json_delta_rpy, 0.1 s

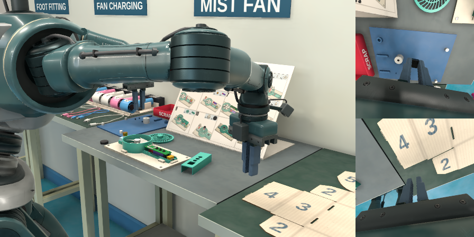R 439 -339 98, 0 0 -100, 3 -100 0, 10. L 474 366 88, 1 0 -100, -100 -7 -1, 16. Base. Camera -109 -980 452, 47 84 -27, 87 -49 0

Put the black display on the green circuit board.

{"left": {"position": {"x": -7.0, "y": -22.6, "z": 2.8}, "rotation": {"roll": -0.2, "pitch": 0.1, "yaw": 0.9}, "grip": 0.09}}
